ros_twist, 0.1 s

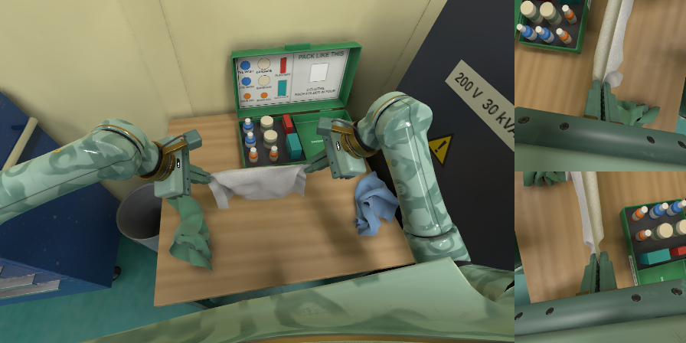R 393 -197 213, 26 45 -85, 96 -6 26, 2. L 413 48 211, 21 -48 -85, -96 5 -27, 2. Base. Head -11 56. Camera 111 -14 660, 55 -11 -83, -20 -98 0

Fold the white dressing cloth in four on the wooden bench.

right_twist: {linear: {x: 0.000, y: 0.000, z: 0.000}, angular: {x: 0.00, y: 0.00, z: 0.00}}
right_gripper: {position: 0.005}
left_twist: {linear: {x: 0.000, y: 0.000, z: 0.000}, angular: {x: 0.00, y: 0.00, z: 0.00}}
left_gripper: {position: 0.000}
cmd_vel: {linear: {x: 0.000, y: 0.000}, angular: {z: 0.00}}
head: {pan: 0.00, tilt: 0.00}
